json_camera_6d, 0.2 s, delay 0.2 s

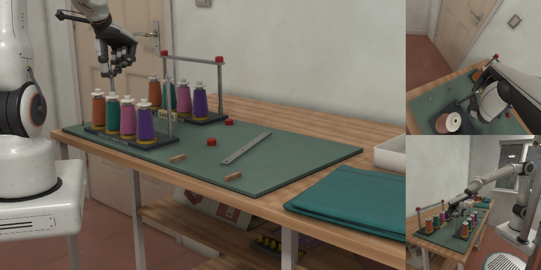R -282 -178 1717, 2 96 28, 36 -27 89, 0, tips 23 52 154, 26 80 156, 9 64 89, -14 60 80, -31 59 73. Base. Camera 466, -3 -96 -28
{"arm": {"position": [-0.282, -0.178, 1.717], "rotation": [-0.933, -0.080, 0.350, 0.359, -0.270, 0.894], "gripper": 0.000, "thumb": [0.023, 0.052, 0.154], "index": [0.026, 0.080, 0.156], "middle": [0.009, 0.064, 0.089], "ring": [-0.014, 0.060, 0.080], "little": [-0.031, 0.059, 0.073]}, "base": [0.000, 0.000, 0.000]}

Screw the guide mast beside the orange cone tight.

{"arm": {"position": [-0.283, -0.178, 1.716], "rotation": [-0.736, -0.163, 0.657, 0.677, -0.219, 0.703], "gripper": 0.000, "thumb": [0.025, 0.060, 0.151], "index": [0.027, 0.074, 0.153], "middle": [0.009, 0.063, 0.090], "ring": [-0.014, 0.060, 0.079], "little": [-0.030, 0.059, 0.073]}, "base": [0.000, 0.000, 0.000]}
